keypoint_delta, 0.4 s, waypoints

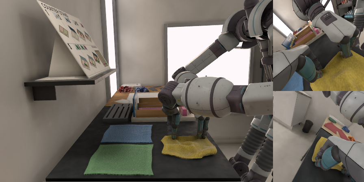R 301 410 994, 0 100 -2, -7 -2 -100, 0, tips 20 47 154, 29 64 155, 5 63 155. L 162 399 988, -1 100 0, -8 0 -100, 1, tips 21 -39 153, 29 -61 154, 6 -60 155. Base. Camera 434, -1 18 98, 100 4 0

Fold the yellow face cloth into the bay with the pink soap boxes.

R500502506501500500501500500t503520493i501484493m501494497 L500500506500501505499501496t502483495i500512495m501505497 B500500500
